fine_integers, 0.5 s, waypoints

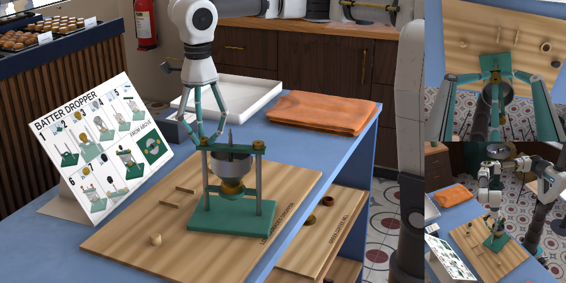R 518 51 226, 0 0 -100, -20 -98 0, 21, tips 0 -16 198, 15 9 198, -14 8 199. Base. Camera -232 905 765, 58 -69 -43, -78 -63 -5
51765,5101,22633,31237,-3176,4,2057,0,-1621,19783,1502,883,19849,-1449,774,19866,0,0,0

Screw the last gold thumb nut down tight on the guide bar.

51778,5002,22718,24167,-20070,-37,3204,0,1191,18611,-2383,-1247,17779,2439,-1436,17766,-6,-10,-2
